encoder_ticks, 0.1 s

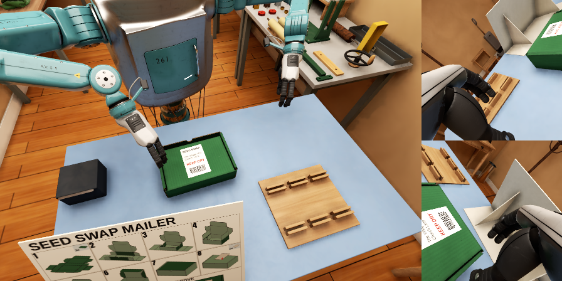R joints 134 56 -134 140 45 -57 91, 455 -199 172, 10 3 -99, 98 15 10, 58, tips 16 12 124, 21 84 125, 4 86 125. L joints 97 84 -92 131 72 -39 19, 460 261 183, 17 -12 -98, -80 56 -21, 64, tips 15 -7 124, 21 -86 125, 4 -86 126. Torso joints 255. Base. Camera 796 -207 667, -50 28 -82, 49 87 0
3578,2681,529,3635,2557,1395,3081,58,16,12,124,21,84,125,4,86,125,3153,3006,1002,3538,2869,1603,2269,64,15,-7,124,21,-86,125,4,-86,126,255,0,0,2048

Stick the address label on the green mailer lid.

3673,2901,437,3650,2601,1505,2781,40,15,20,123,21,77,125,4,80,125,3153,3006,1001,3537,2869,1602,2268,64,15,-7,124,21,-86,125,4,-87,126,255,0,0,2048
